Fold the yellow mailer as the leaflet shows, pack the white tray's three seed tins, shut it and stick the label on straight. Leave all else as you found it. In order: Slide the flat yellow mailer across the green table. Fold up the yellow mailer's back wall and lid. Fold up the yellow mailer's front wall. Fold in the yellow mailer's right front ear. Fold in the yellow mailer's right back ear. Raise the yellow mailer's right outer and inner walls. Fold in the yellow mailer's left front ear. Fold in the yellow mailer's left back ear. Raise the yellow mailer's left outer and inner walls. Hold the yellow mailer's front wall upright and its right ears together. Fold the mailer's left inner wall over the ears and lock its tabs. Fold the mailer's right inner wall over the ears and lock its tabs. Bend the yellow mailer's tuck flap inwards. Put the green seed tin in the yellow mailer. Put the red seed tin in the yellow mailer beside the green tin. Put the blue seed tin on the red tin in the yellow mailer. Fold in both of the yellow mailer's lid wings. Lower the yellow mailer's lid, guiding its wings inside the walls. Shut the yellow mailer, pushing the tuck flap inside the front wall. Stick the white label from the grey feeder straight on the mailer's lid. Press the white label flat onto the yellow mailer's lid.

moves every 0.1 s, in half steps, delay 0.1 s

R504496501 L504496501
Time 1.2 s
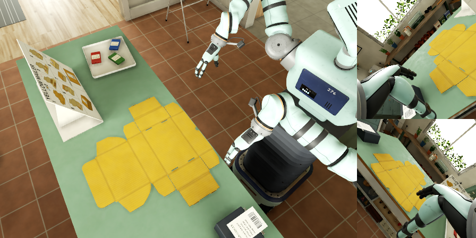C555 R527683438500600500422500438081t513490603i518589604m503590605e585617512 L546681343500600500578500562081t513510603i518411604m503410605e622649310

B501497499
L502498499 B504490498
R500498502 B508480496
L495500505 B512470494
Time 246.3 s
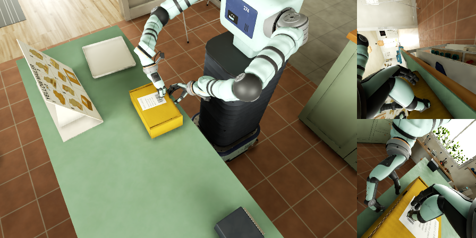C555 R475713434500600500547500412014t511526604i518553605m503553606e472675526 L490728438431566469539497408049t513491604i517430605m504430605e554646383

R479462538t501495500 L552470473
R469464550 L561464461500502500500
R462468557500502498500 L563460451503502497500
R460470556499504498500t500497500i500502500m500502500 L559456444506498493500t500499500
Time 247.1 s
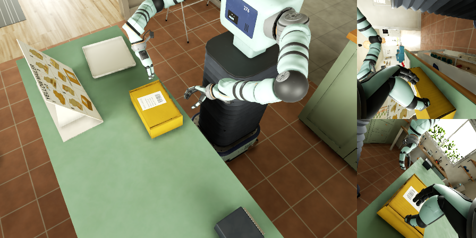C555 R461700455501600497541497409040t512513604i518566605m504566606e468669547 L511713418442578475543503410044t513489604i517432605m504431605e584625370

R470486548494518499500 L509458428532484462500t500501500
R470486548492520498500 L510458426532482462500
R470486548493518496500 L510458424531482464500e537488499
R470484548495518497500 L511458427531482464500e534504496
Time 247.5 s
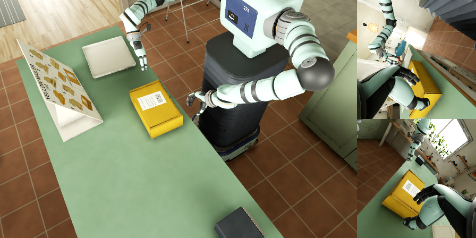C555 R453698466502600491527491404044t512511604i518567605m504568606e469668560 L514704403468594490556510418044t513489604i517433605m504432605e593617370

R472484549494518499500 L512460425532482462500e517512496
R476488541494516499500 L510464434526486467500e510522494
R486492523496510499500 L505478464515492481500
L503494488
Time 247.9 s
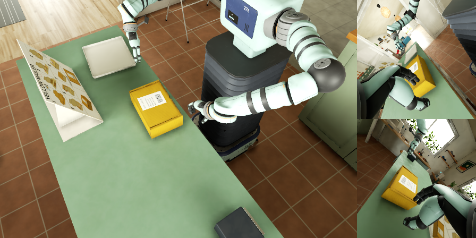C555 R448695474502599486515486402044t512511604i518567605m504568606e471667568 L517697388492599508567511427044t513489604i517433605m504432605e597620369

hold
hold
L501496502
hold
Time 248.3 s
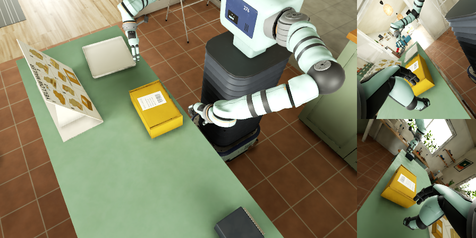C555 R447695475502599486514486402044t512511604i518567605m504568606e471667568 L517697388493599509568511427044t513489604i517433605m504432605e597620369

hold
L501496502
hold
R502496500 L502496500
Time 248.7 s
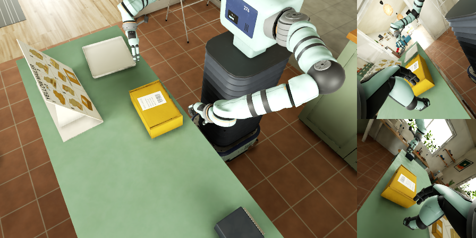C555 R447695475502599486514486402044t512511604i518567605m504568606e471667568 L517697388493599509568511427044t513489604i517433605m504432605e597620369

hold
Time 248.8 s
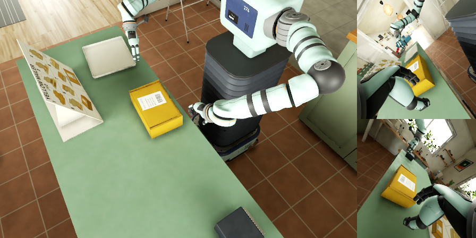C555 R447695475502599486514486402044t512511604i518567605m504568606e471667568 L517697388493599509568511427044t513489604i517433605m504432605e597620369

R502498500
done
